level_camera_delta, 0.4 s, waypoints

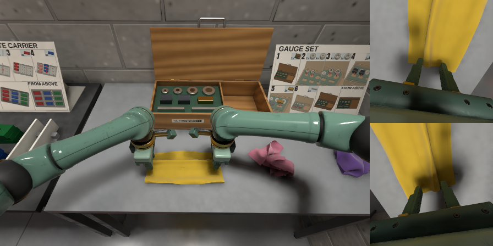R 107 560 299, -1 100 0, 2 0 100, 40. L -121 561 296, 1 100 -1, 0 -1 -100, 36. Base. Head 0 50. Camera 602, 0 77 64, 100 0 0

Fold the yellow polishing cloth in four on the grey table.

R501491501500500500499 L499491503500500500505 B500500500
